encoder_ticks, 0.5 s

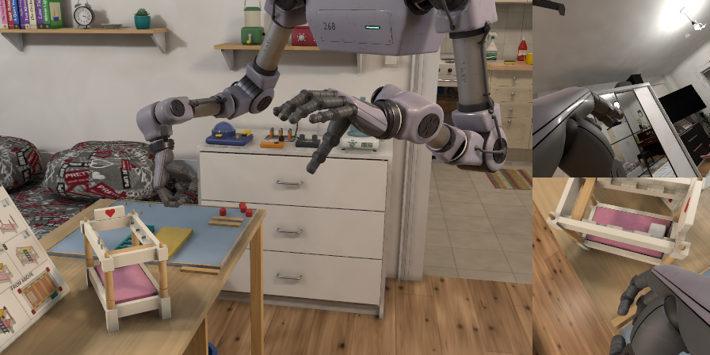R joints -12 34 108 56 -89 43, 307 -321 211, -51 61 -60, 66 -16 -73, 13, tips 16 27 108, 23 66 109, 5 43 74, -11 40 66, -27 37 59. L joints -17 7 136 23 -26 -4, 476 232 478, 80 -27 -54, -56 -1 -83, 96, tips 15 12 123, 26 -105 124, 5 -106 125, -16 -106 122, -40 -102 103. Torso joints 659. Base. Camera 1105 856 679, -64 -71 -28, -74 67 0
1912,2432,3271,2682,1032,2539,13,16,27,108,23,66,109,5,43,74,-11,40,66,-27,37,59,1853,2123,3601,2304,1751,2004,96,15,12,123,26,-105,124,5,-106,125,-16,-106,122,-40,-102,103,659,0,0,2048

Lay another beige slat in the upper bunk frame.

1813,2490,3314,2654,1059,2789,13,16,27,108,22,65,109,5,43,74,-11,40,65,-27,37,59,1853,2123,3601,2303,1751,2006,96,15,12,123,26,-105,124,5,-106,125,-16,-106,122,-40,-102,103,659,0,0,2048
